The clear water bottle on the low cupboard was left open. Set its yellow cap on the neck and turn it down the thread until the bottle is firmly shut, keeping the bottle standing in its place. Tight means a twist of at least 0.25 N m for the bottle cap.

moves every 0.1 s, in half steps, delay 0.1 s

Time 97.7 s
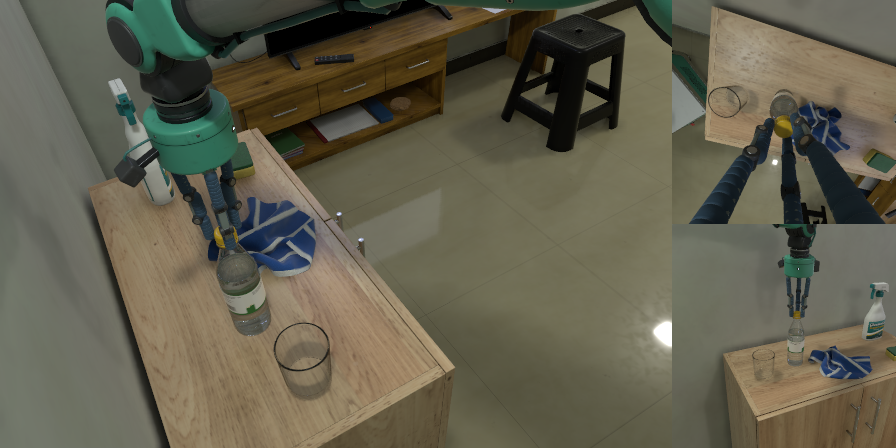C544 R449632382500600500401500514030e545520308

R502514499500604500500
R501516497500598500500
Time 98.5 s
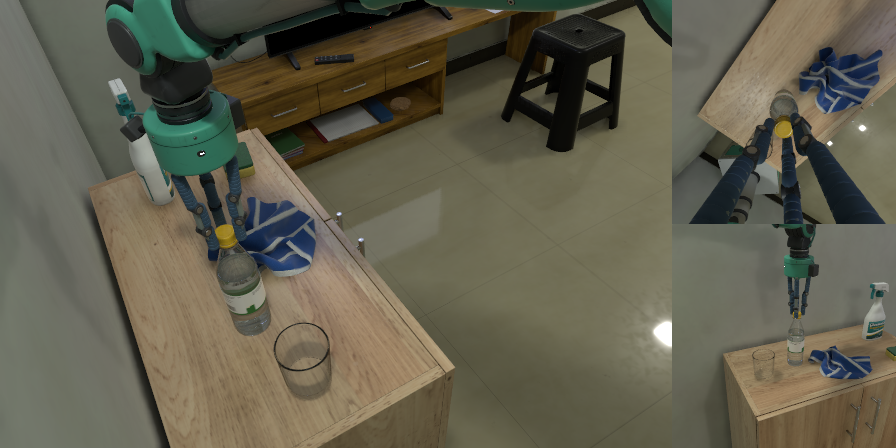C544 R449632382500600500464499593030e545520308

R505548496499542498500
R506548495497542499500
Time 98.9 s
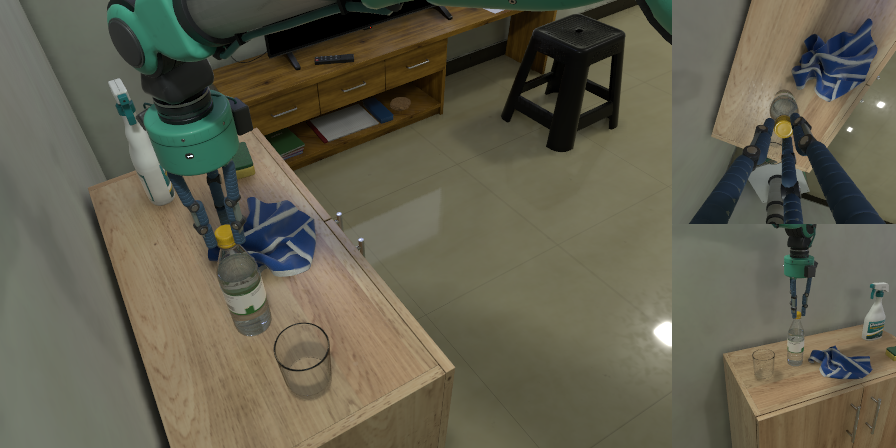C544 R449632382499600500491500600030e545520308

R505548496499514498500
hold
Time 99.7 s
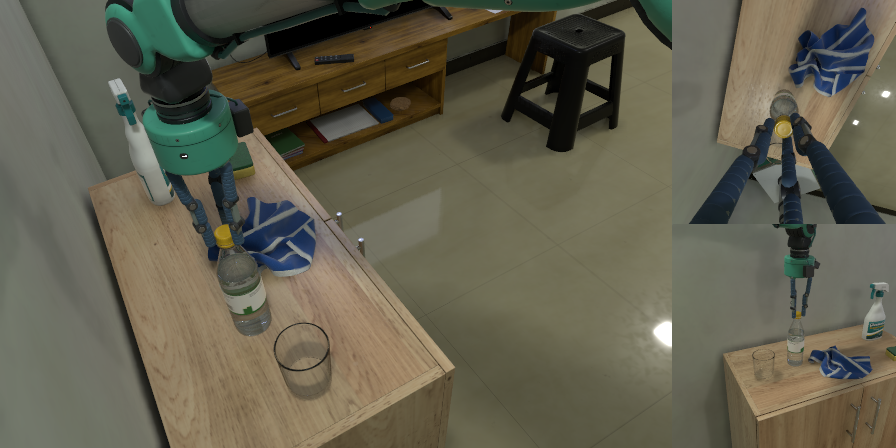C544 R449632382500600500498500600030e545520308

R500500500500500500500
R500500500
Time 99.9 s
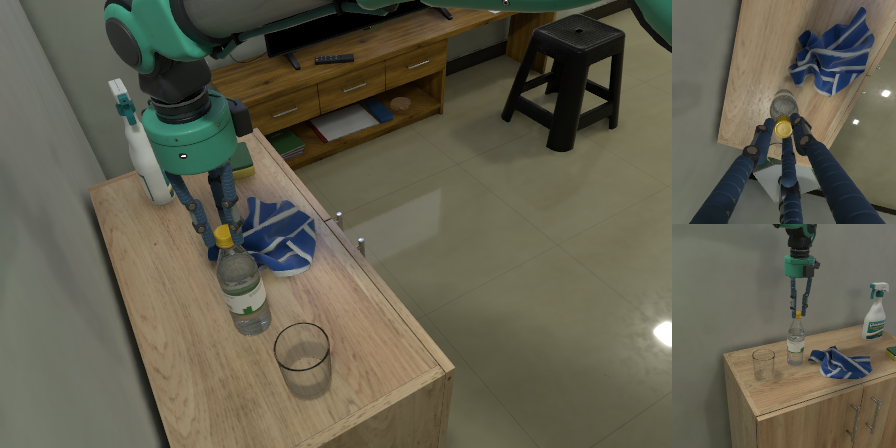C544 R449632382500600500498500600030e545520308

hold
hold
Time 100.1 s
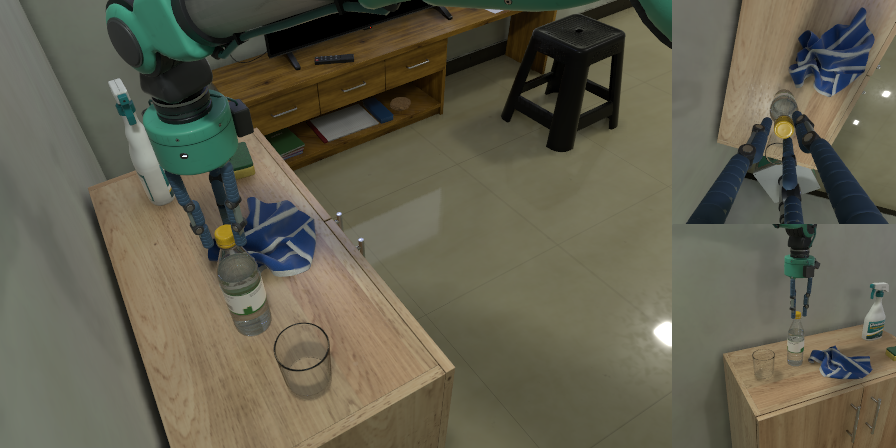C544 R449632382500600500498500600049e545520308

hold
hold
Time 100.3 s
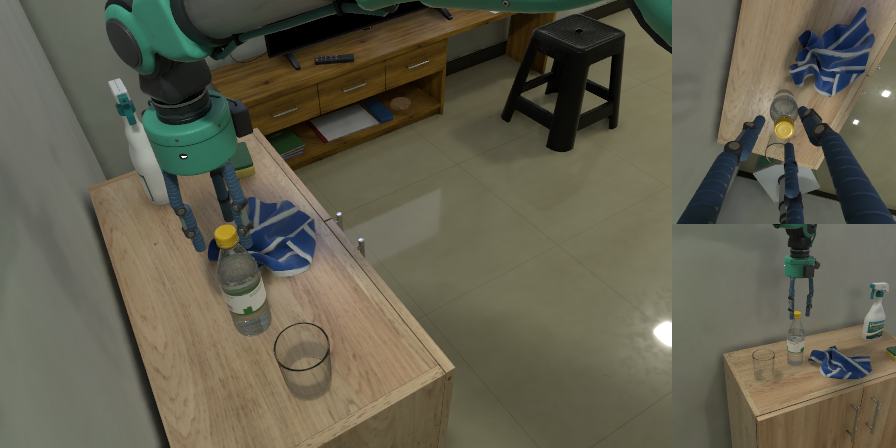C544 R449632382500600500498500600060e545520308

R500494500
R502472499
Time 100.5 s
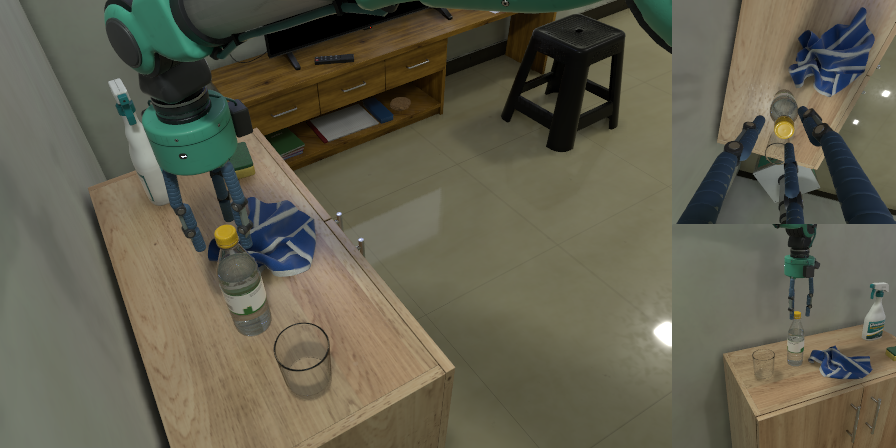C544 R449632382500600500498500600060e545520308

R502450499501500502540
R501440497510500513540
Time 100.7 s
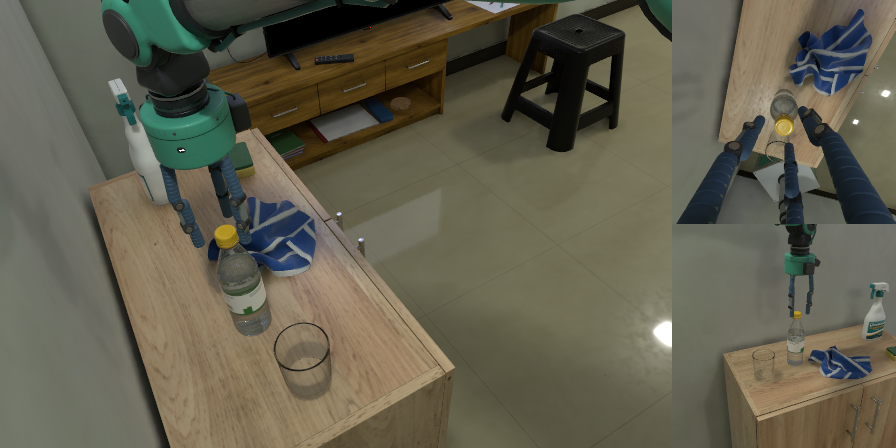C544 R449629382500600500498500600060e545519308

R503444497519500524540
R506440495525500531540
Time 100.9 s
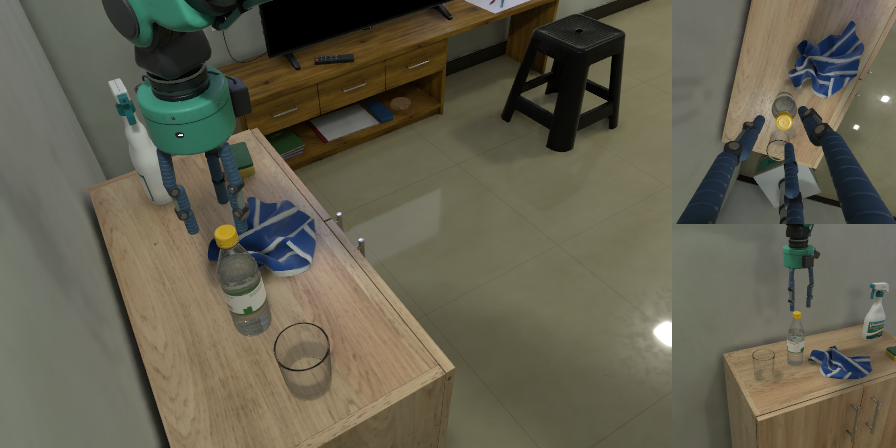C544 R449623382494600505498495600067e548513305

R506442495525500531540
R510446493523500531528
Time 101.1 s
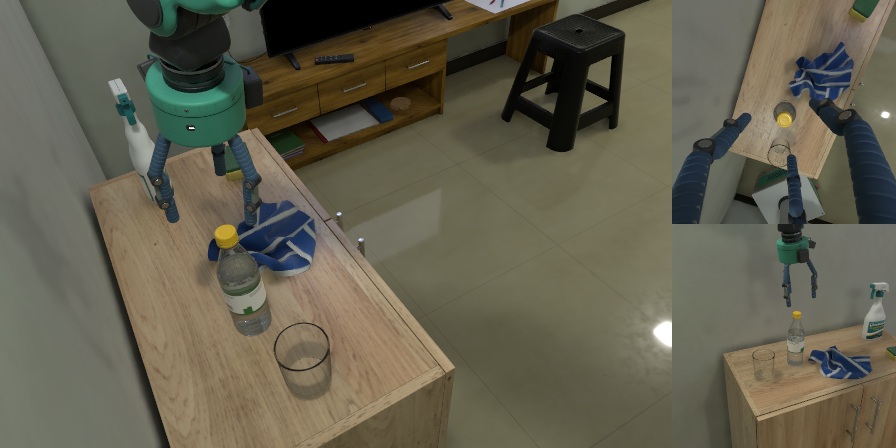C544 R449616382482597514500486599108e556503300

R515446489523500531500
R519446485525500531500
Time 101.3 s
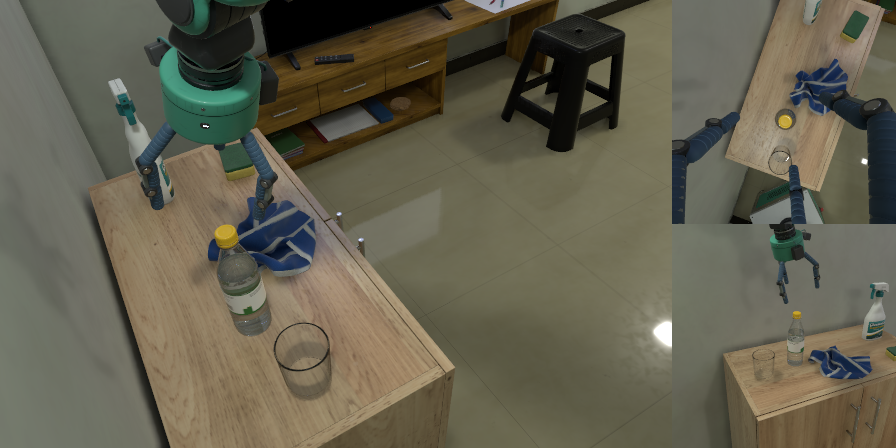C544 R450610381471593522502477597128e563494294

R522452481525500531500
R526460480525500531500
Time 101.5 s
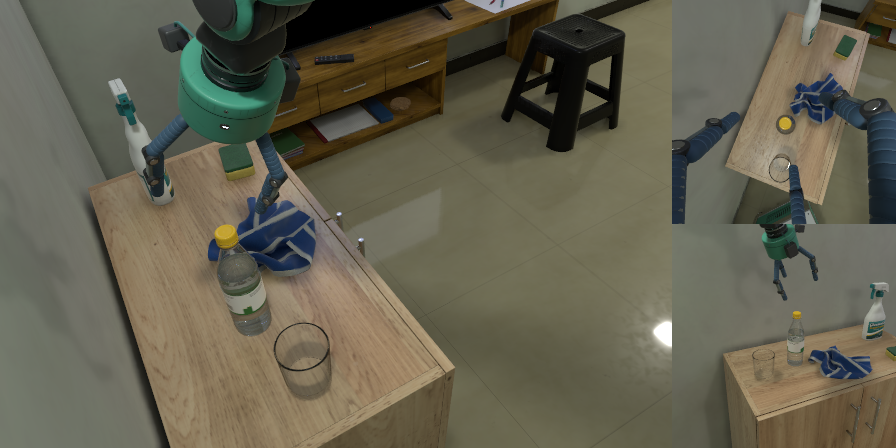C544 R453605379460587531505469595128e571487288

R527470482524500529500
R521480482516500521500
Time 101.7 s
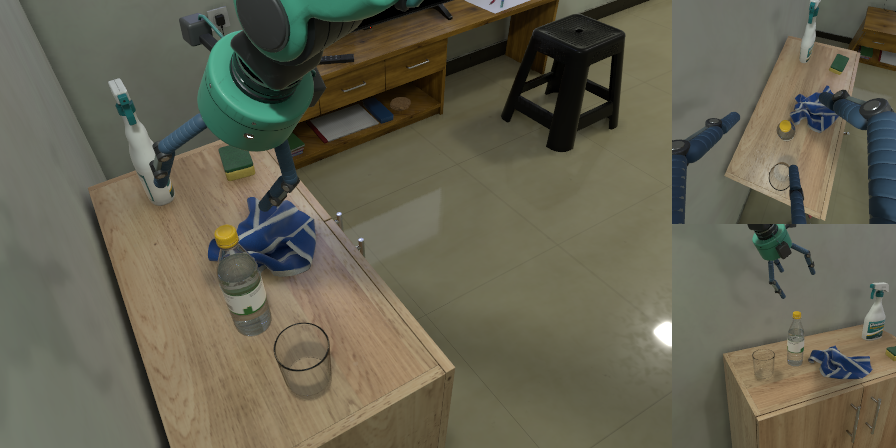C544 R456601377451578538509461592128e578482282

R516488486510500513500
R508494494
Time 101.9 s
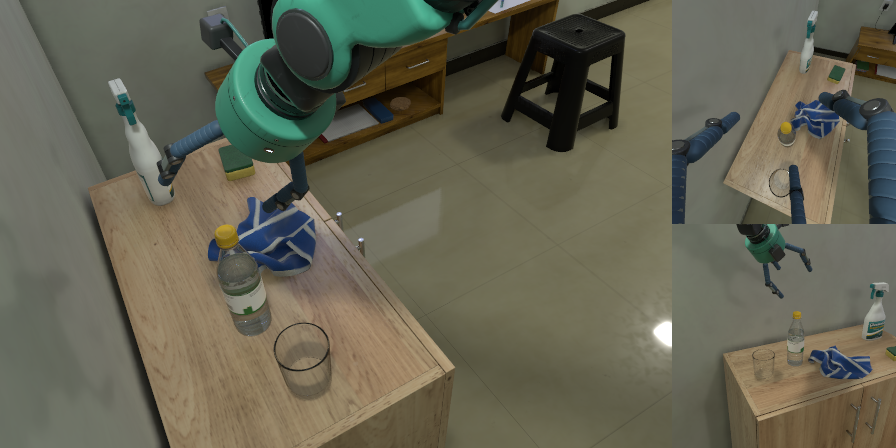C544 R458599375445572542512457589128e583479278

hold
R500500500500500500500
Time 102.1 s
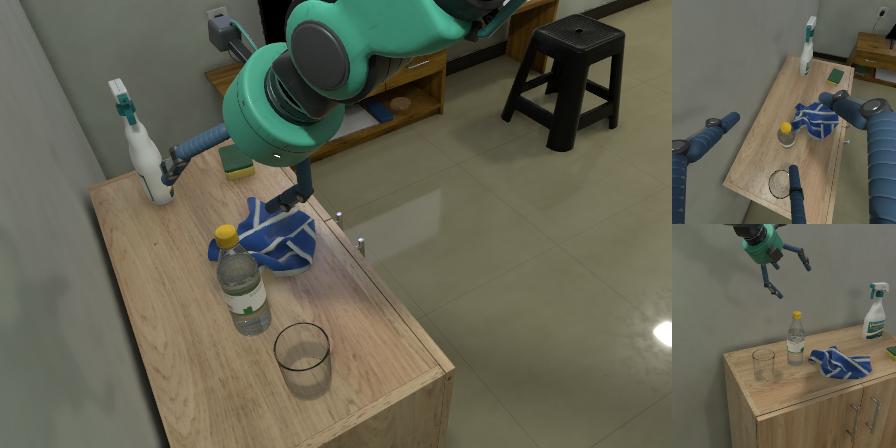C544 R458599375444571543513456589128e585478277

hold
R500498500
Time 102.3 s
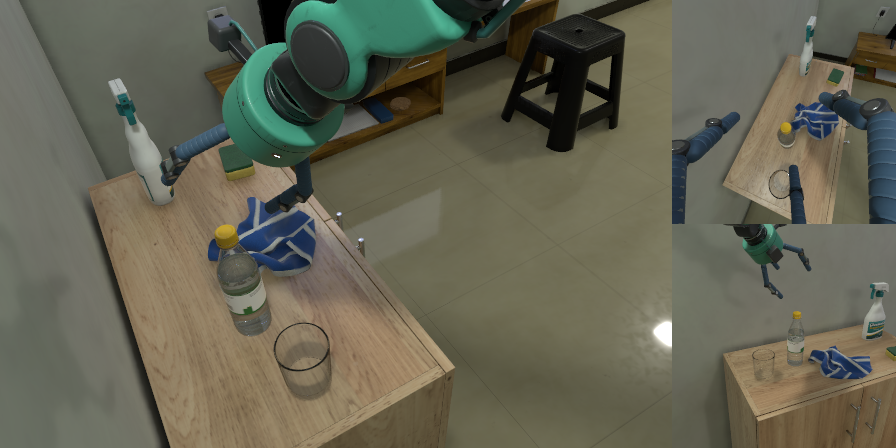C544 R459599375444571543513456589128e585478277

hold
hold
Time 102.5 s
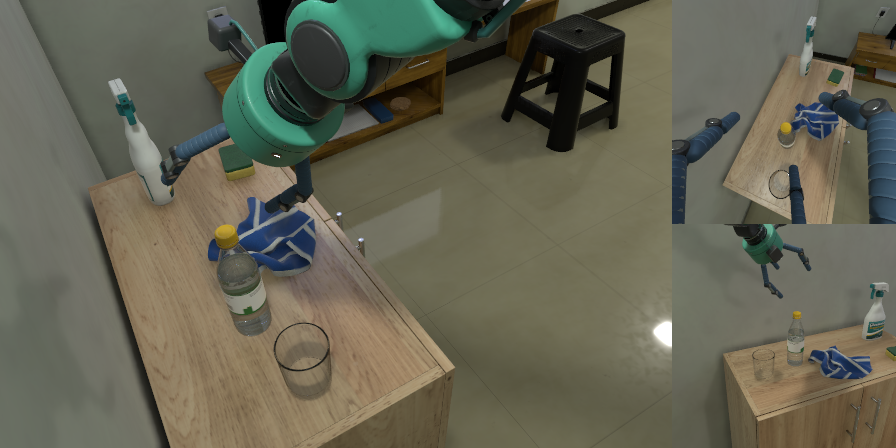C544 R458599375444571543513456589128e585478277

hold
hold
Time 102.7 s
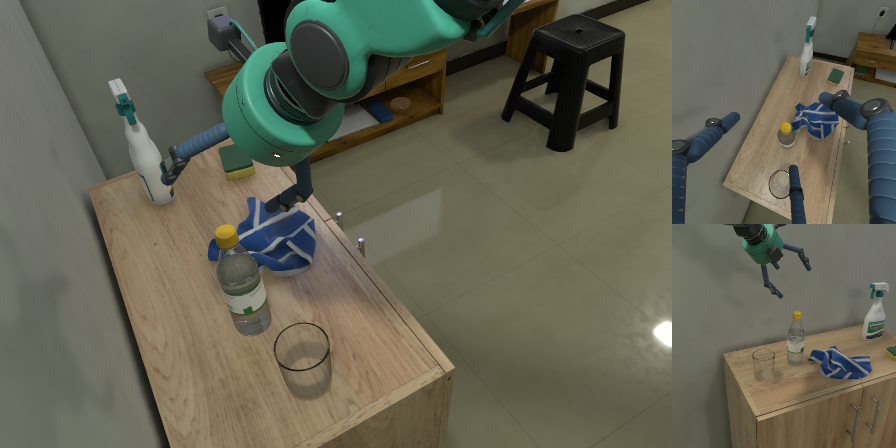C544 R458599375444571543513456589128e585478277

hold
hold
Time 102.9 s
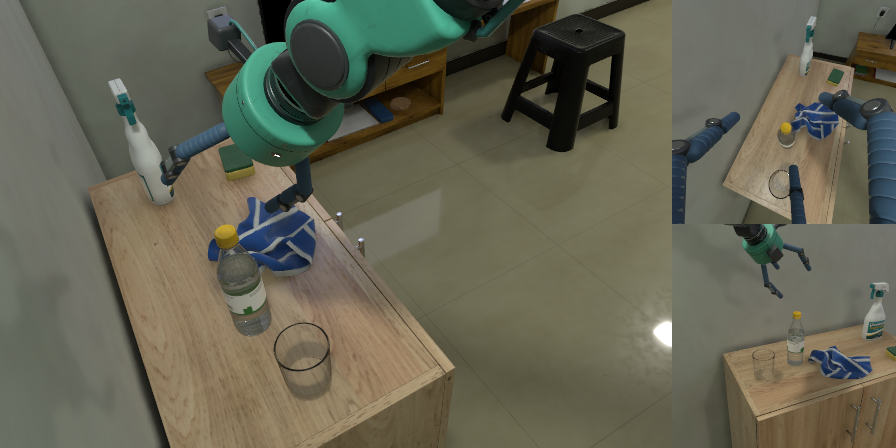C544 R458599375444571543513456589128e585478277

hold
hold
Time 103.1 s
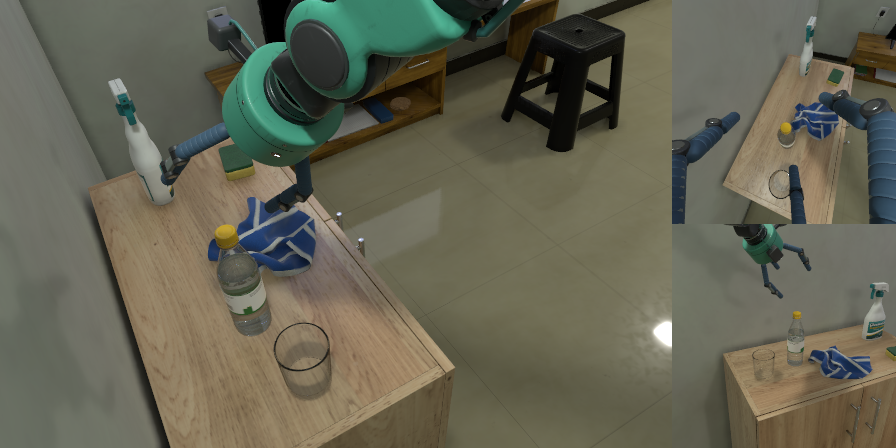C544 R458599375444571543513456589128e585478277

hold
hold
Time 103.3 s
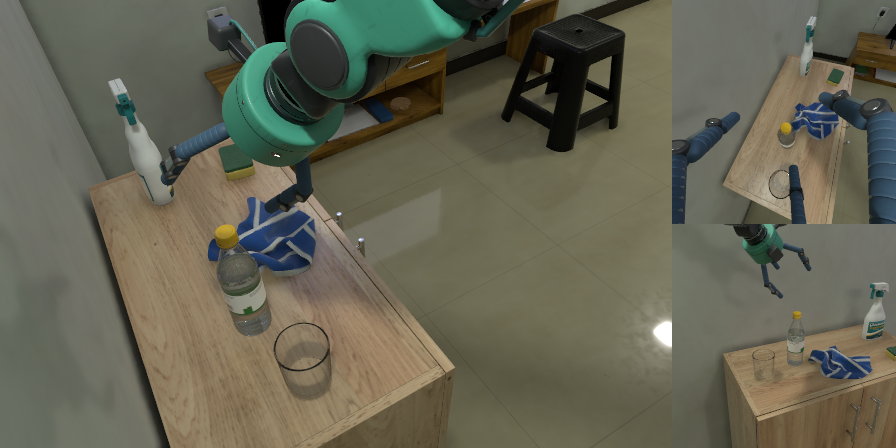C544 R458599375444571543513456589128e585478277

done
